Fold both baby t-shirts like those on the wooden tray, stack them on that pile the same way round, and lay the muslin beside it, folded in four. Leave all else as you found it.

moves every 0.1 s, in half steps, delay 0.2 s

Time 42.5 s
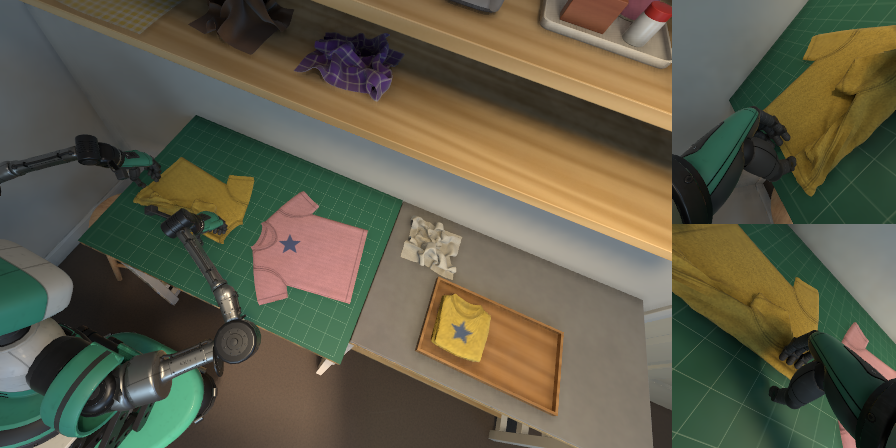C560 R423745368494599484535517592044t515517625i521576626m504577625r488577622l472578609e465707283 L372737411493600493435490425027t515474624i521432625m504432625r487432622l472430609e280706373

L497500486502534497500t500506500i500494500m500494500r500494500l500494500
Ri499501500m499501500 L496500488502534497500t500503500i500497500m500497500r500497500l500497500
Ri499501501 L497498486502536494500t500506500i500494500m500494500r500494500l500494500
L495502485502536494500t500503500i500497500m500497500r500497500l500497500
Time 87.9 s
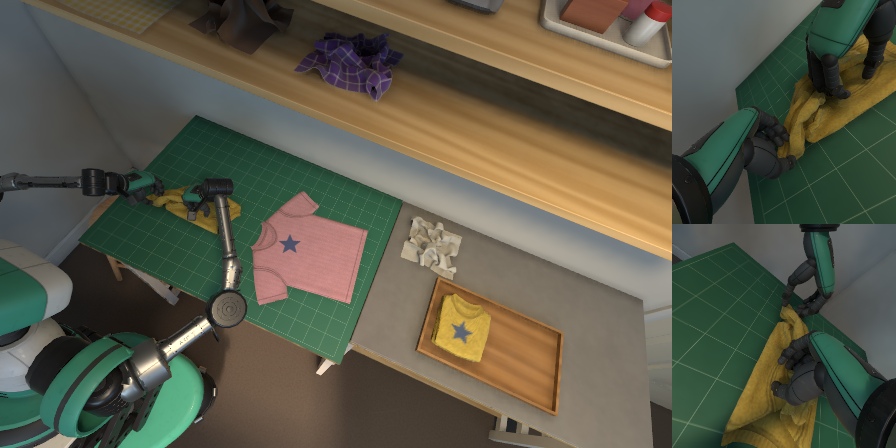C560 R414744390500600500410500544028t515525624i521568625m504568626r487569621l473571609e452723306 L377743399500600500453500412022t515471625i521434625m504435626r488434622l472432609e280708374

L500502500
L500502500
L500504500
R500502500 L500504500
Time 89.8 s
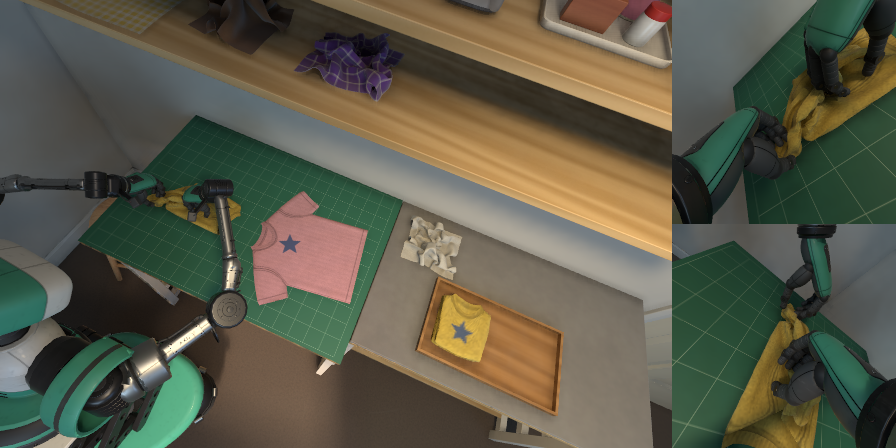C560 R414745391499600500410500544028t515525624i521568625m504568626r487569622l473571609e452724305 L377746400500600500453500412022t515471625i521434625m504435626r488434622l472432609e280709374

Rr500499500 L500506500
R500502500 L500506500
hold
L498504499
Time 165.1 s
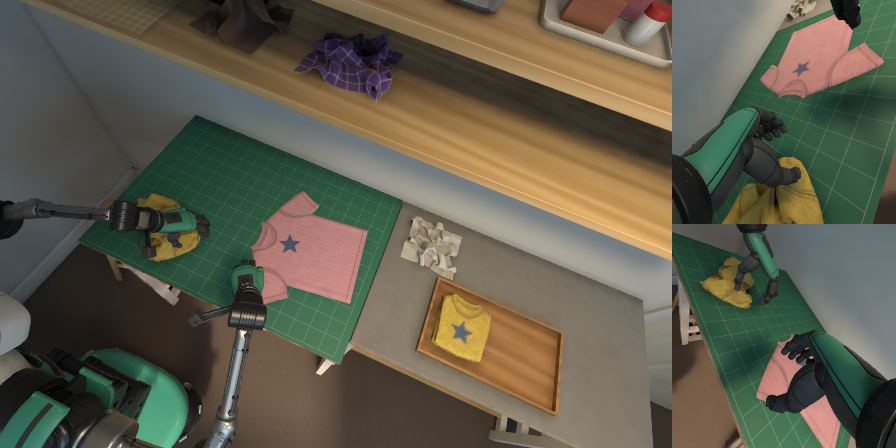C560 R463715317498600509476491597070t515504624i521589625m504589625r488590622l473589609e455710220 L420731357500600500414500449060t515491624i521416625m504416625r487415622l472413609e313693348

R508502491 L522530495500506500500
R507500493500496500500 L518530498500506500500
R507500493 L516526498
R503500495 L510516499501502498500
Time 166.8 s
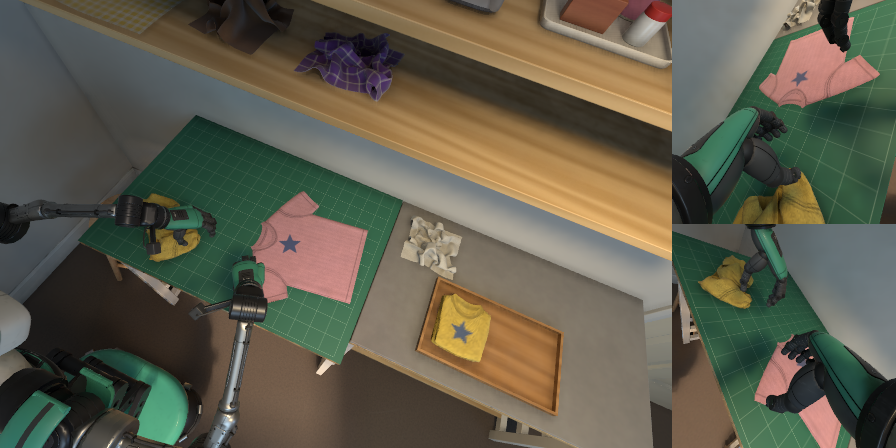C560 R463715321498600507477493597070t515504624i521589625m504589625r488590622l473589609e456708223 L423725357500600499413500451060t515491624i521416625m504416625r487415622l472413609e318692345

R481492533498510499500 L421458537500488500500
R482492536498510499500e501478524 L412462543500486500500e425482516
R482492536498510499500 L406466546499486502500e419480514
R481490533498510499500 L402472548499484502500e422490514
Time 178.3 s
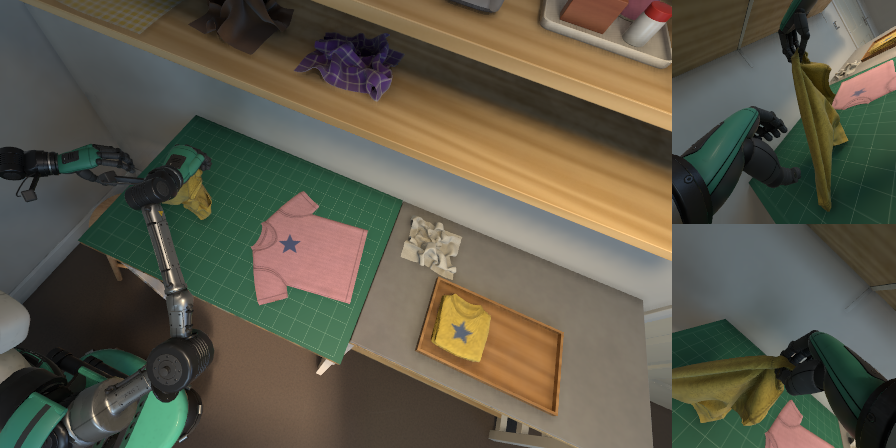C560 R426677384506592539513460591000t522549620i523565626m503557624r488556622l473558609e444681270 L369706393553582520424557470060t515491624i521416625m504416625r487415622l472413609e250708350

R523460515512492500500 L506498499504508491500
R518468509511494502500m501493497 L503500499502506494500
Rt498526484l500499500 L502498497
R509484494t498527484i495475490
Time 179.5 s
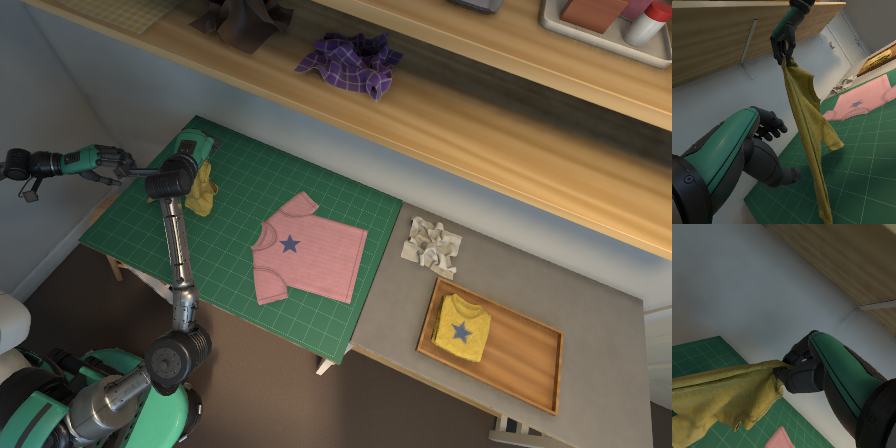C560 R431668389502587549504451587000t524547622i515561626m504552622r488554622l473556609e442681272 L371706393561577518427564477060t515491624i521416625m504416625r487415622l472413609e250711350

R507488493
hold
hold
Rt496530482
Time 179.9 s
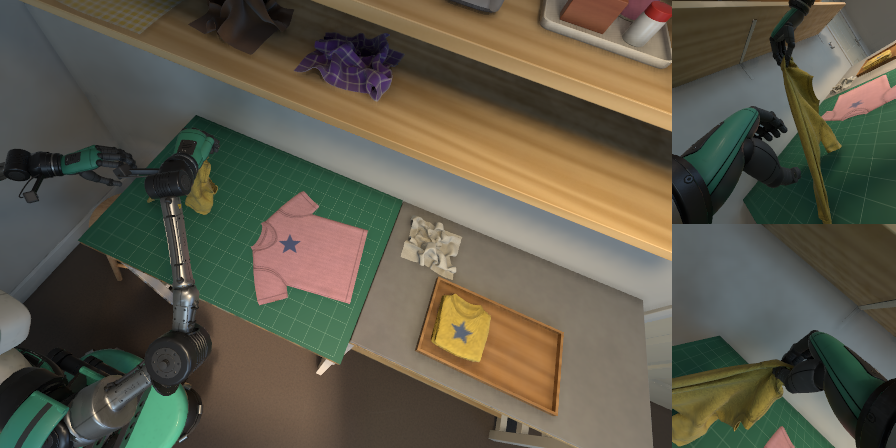C560 R431668389502587549504451587000t525547622i517562626m504551622r488553622l473556609e442681272 L371706393561577519426564477060t515491624i521416625m504416625r487415622l472413609e250711350

Rl500499500
hold
hold
Ri502475490
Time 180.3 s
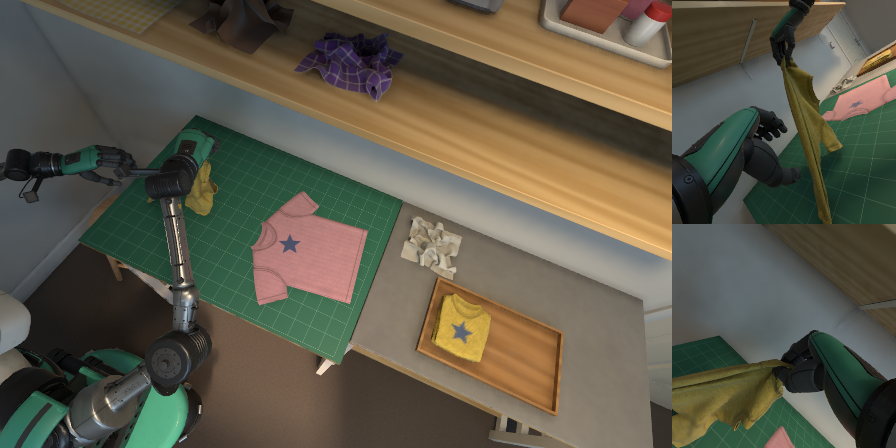C560 R431668389502587549504451587000t525548622i518562626m504551622r488553622l473555609e442681272 L371706393561577519427564477060t515491624i521416625m504416625r487415622l472413609e250711350

hold
hold
hold
Rm501498499r500499500
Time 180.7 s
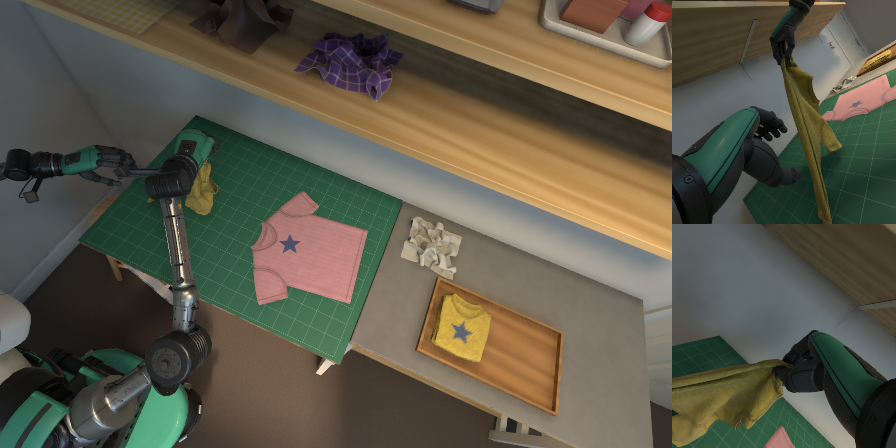C560 R431668389502587549504451587000t525548622i515561626m504550621r488553622l473555609e442681272 L371706393561577519427564477060t515491624i521416625m504416625r487415622l472413609e250711350

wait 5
R504490493 L494500501499496504500
L488502507497490508500t500502500i500498500m500498500r500498500l501501501
R502494494 L485502512496484509500
R499496494 L485504512495482511500l500500501
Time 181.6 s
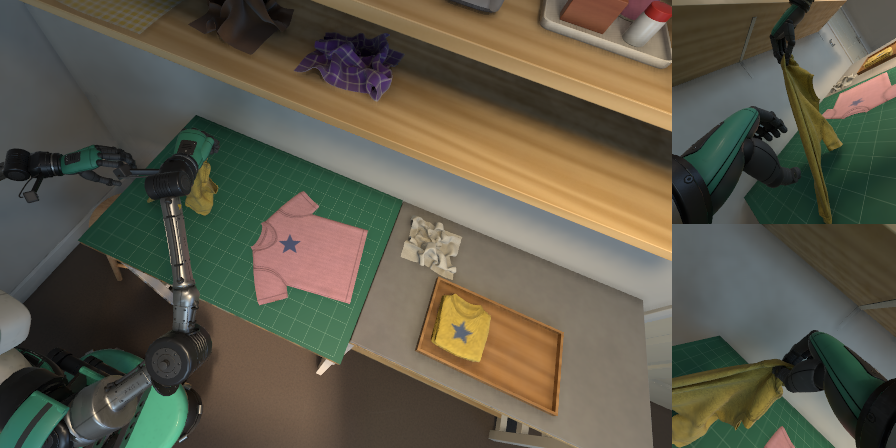C560 R431669389502587549504451587000t525548622i516561626m505550621r488552622l473555609e442681272 L370707393559578519426562475060t515491624i521416625m504416625r487415622l472413609e250711350

R499496494 L485510512496480514500l500498500
R502496494 L487512513495480516500
R502496494 L489516514492478516500
R501496496 L491518513491476518500
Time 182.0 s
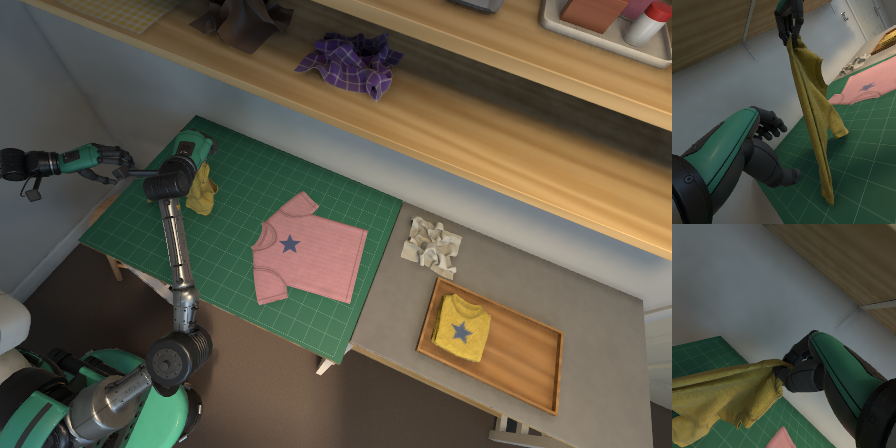C560 R430669389502587549504451587000t525548622i516561626m505550621r488552622l473555609e443682272 L367709397549584524425555463064t515492624i521414625m504414625r487413622l473412609e249708349

L494522513491474518500
R503494495 L495526511489474517500e520478506
L498530511487474516500e528480509
L501530510487472516500
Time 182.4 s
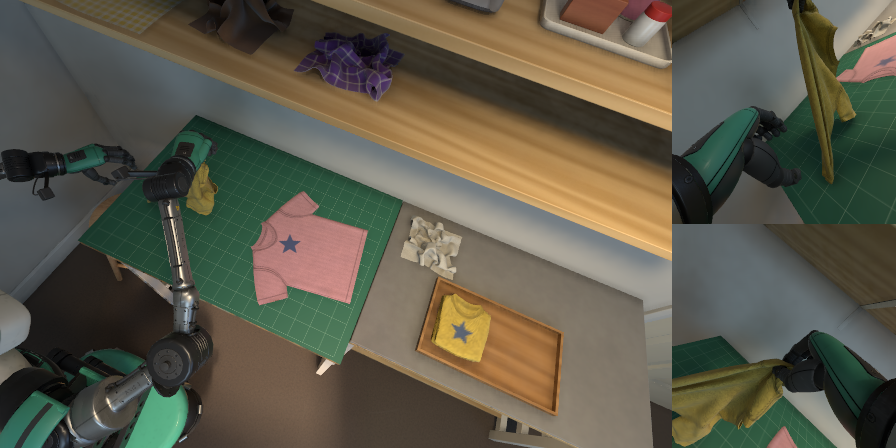C560 R430670390502587549504451587000t525548622i516561626m505550621r488552622l473555609e443682272 L364714400534590525427543447064t515492624i521414625m504414625r487413622l473411609e252705350

L505534508486472517500
L505536508485474516500
L506536506484476514500
L507536504484474514500
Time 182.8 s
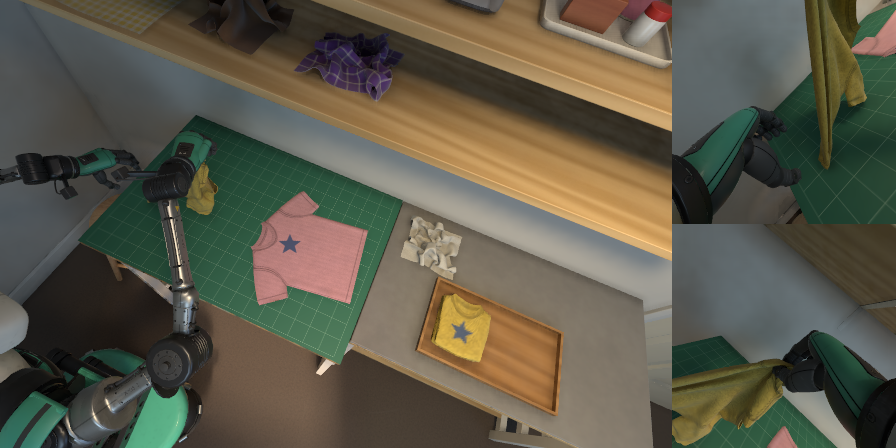C560 R430670389502587549504451587000t525548622i516561626m505550621r488552622l473555609e443682272 L364721403519596520435528429064t515492624i521414625m504414625r487413622l473411609e258702352

R503490495502502501500 L513540502484474514500
L523544498482474512500
L529546495483476511500
L532546492485478509500e557496508
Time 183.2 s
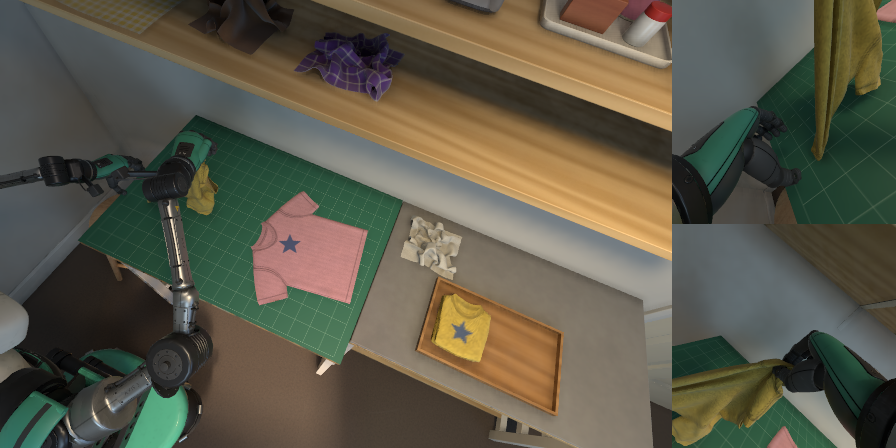C560 R430670390503587549504451587000t525548622i516561626m505550621r488552622l473555609e443682272 L365730403507599511448513415064t515492624i521414625m504414625r487413622l473411609e267701355

R504490493502502501500 L530542491488484507500
L525538490495492504500
L521532490
L515526491
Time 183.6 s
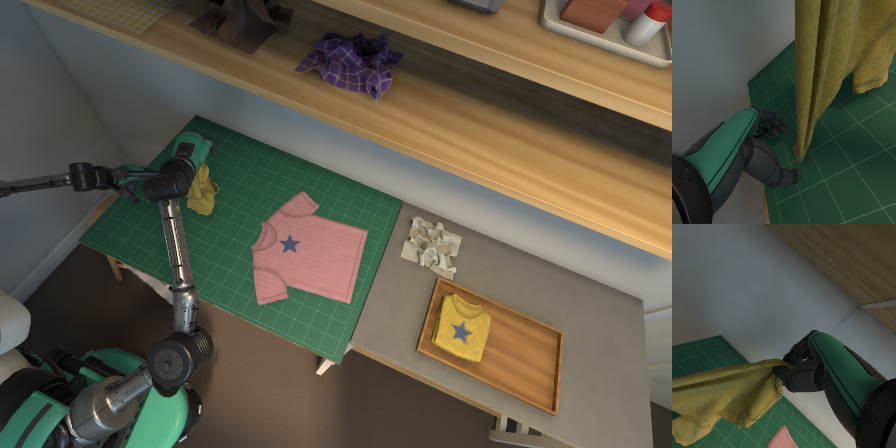C560 R430670390503587549504451587000t525548622i516561626m505550621r488552622l473555609e443682272 L371740402500600501460501408064t515492624i521414625m504414625r487413622l473411609e278701356

L509514494500500500500
hold
hold
hold
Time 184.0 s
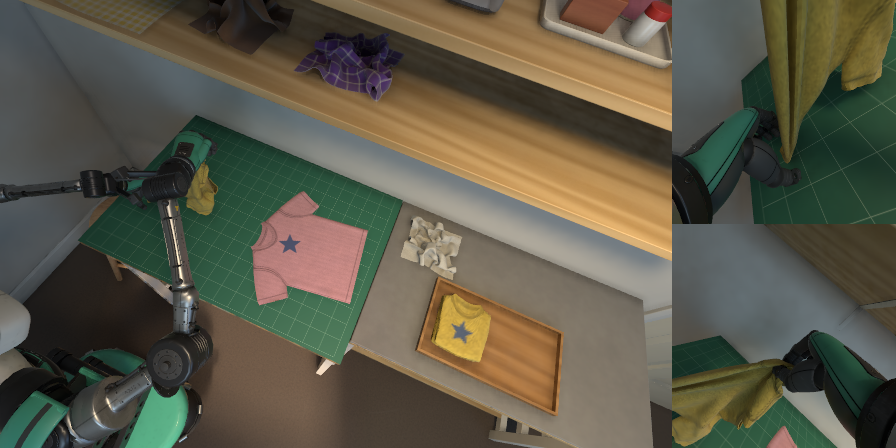C560 R430670389503587549504451587000t525548622i516561626m505550621r488552622l473555609e443682272 L374745401500600500461500408064t515492624i521414625m504414625r487413622l473411609e281703357

hold
hold
L498496499
hold
L498496499
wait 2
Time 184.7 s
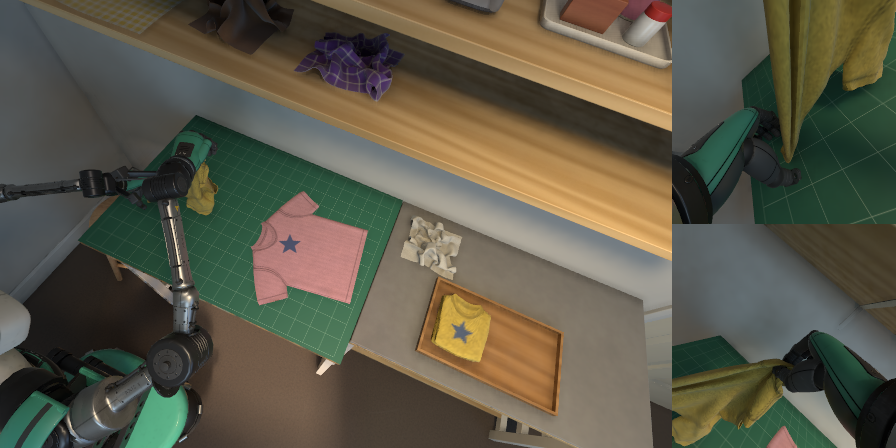C560 R430670389503587549504451587000t525548622i516561626m505550621r488552622l473555609e443682272 L374745401500600500461500408064t515492624i521414625m504414625r487413622l473411609e281703357

R503494495 L503500495t500497500i500503500m500503500r500503500l500501500
L505502492t500496500i500502500m500501500r500506500l500506500
R502496497 L508502488t501483499i500509500m500505500r500506500
R502496497 L508502488t500497500i500504500m500504500r500503500l499501500
R501496496 L508502488t500495500i500508500m500509500r500505500l499504500
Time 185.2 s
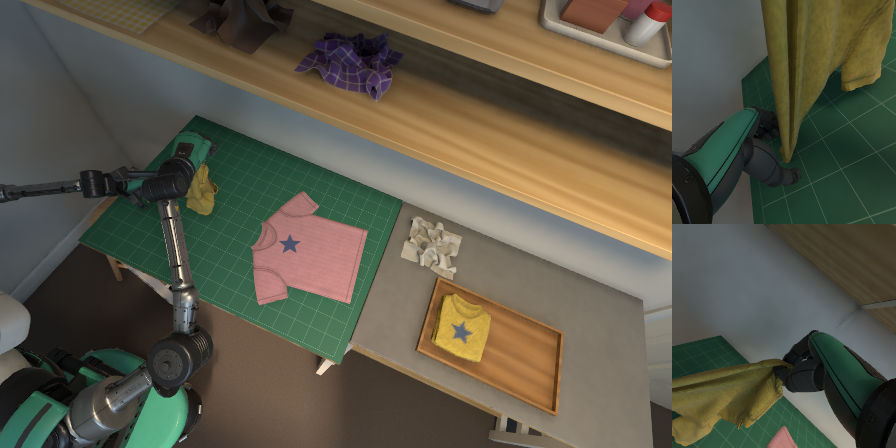C560 R429670389503587549504451587000t525548622i516561626m505550621r488552622l473555609e443682272 L374745400500600500461501408060t515490624i521416625m504415625r487416622l473414610e281703357

R501496496 L507502490t499498500i500507500m500512500r500508500l500510500
R501498496 Lt500491500i500510500m500512500r500511500
R499500497 Lt500492499i500504499m500501499r500506500
R499500497 Lt500501500i500501500m500502500r500501500l500500499
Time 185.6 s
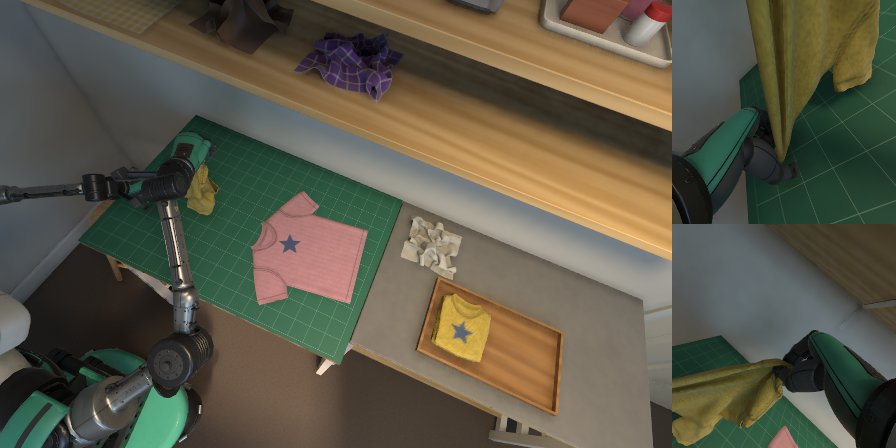C560 R429671390503587549504451587000t525548622i516561626m505550621r488552622l473555609e443682272 L376746398500600500461501408043t515482624i521424625m504424626r487423622l472421610e282703357

R499498497 Lt500498500i500504500m500505500r500504500l500504500
R498498496 Lt500493500i500506500r500505500l500505500
R498500496 Lt500489500i500506500m500506500r500508500l500507500
R499500497 Lt500490500i500504500m500506500
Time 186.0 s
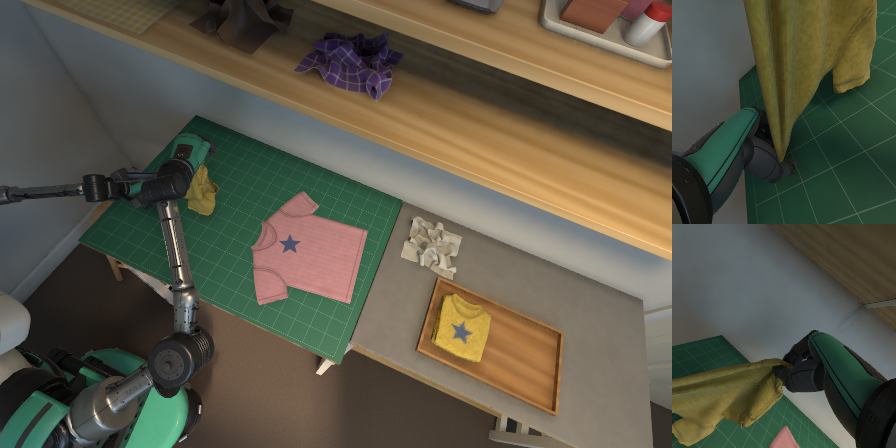C560 R428672390503587549505451587000t525548622i516561626m505550621r488552622l473555609e443683272 L376746398500600500461501408033t515478624i521429625m504430626r487429622l473426609e282703357

R499500497 Lt500497500i500504500m500505500r500505500l500505500
R497500498 Lt500497500i500505500m500506500r500505500l500505500
R497500498499502502500 Lt500497500i500505500m500506500r500505500l500505500
R497500498 Li500505500m500506500r500506500l500505500
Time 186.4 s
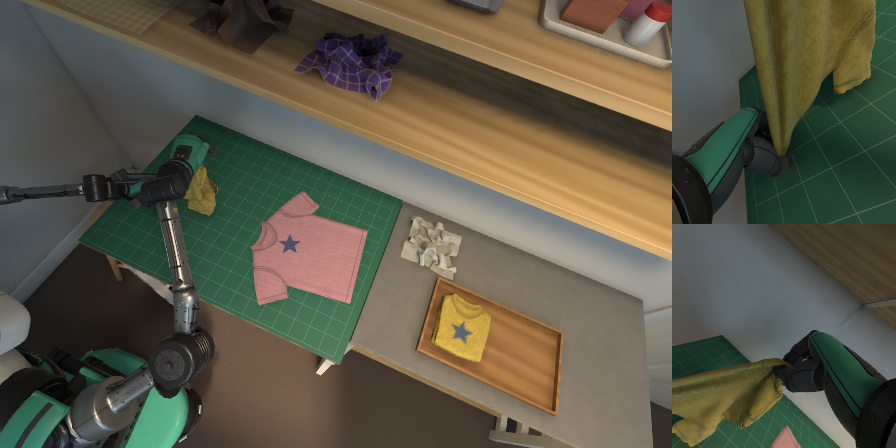C560 R428673390503587549505451587000t525548622i516561626m505550621r488552622l473555609e443683272 L376746398500600501461501408015t515467624i521436625m504438626r487437622l473434609e282703357

R497500498 Lt500496500i500505500m500506499r500506500l500505500
R498500496 Lt500496500i500505500m500506499r500506500l500505500
R498500496 Lt500496500i500505500m500506500r500506500l500505500
R499500497 Lt500496500i500505500m500505500r500506500l500505500
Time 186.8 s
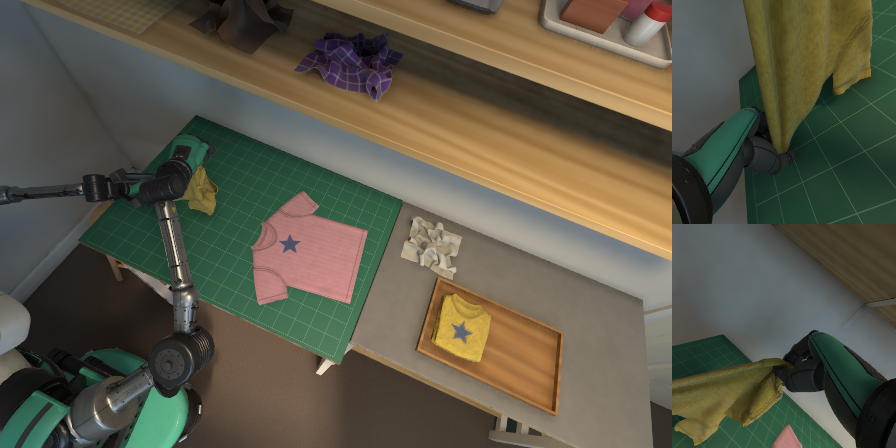C560 R427674390503587549505451587000t525549622i516561626m505550621r488552622l473555609e443683272 L376746398500600501461501408006t515464624i521442625m504445626r487444622l473440609e282703357

Lt500495500i500506500m500506500r500506499l500505500
R499498497 Lt500494500i500506499l500505500
Lt500493499i500506498l500505500
Lt501489496i499507498m501506497
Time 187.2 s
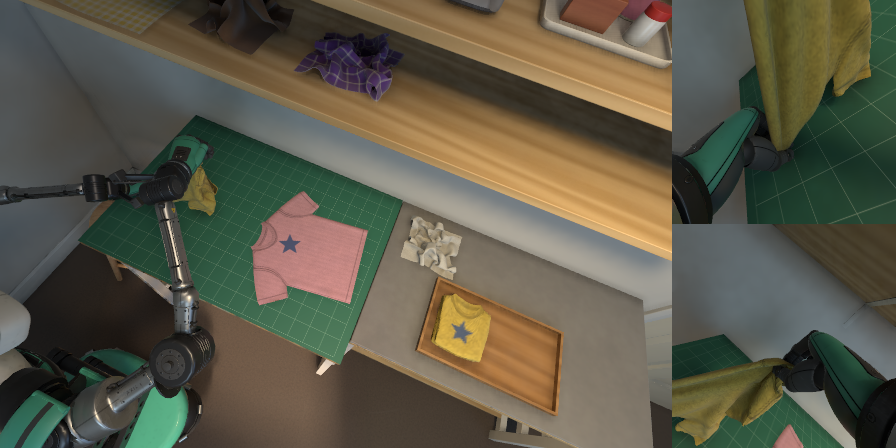C560 R426675390503587549505451587000t525549621i516561626m505550621r488552622l473555609e443683272 L376746398500600501461501408000t515461625i521447626m503449627r487451622l472447609e282703357

Lt502473488i498514494m502510494
Lt505461479i497522490m502514492
Lt506458476i498523488m502514492
hold
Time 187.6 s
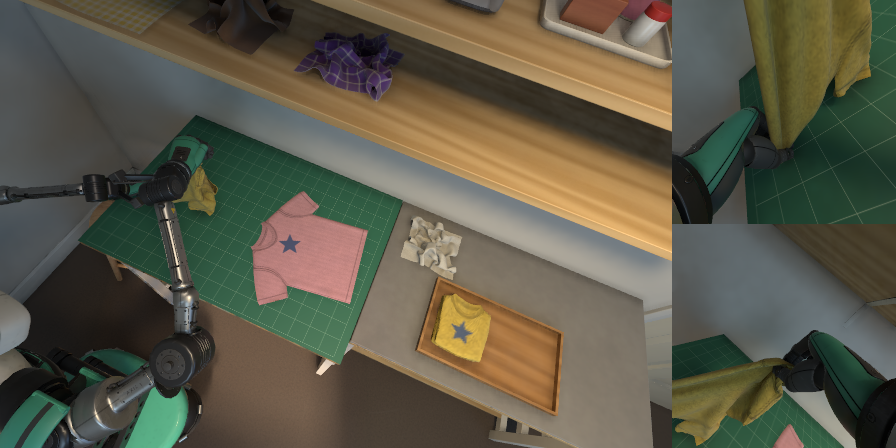C560 R426675390503587549505451587000t525549621i516561626m505550621r488552622l473555609e444683272 L376746398500600501461501408000t515460625i521449626m504450627r487453621l472451609e282703357

Li497523488
Lm503514492
L501492498
L501488498
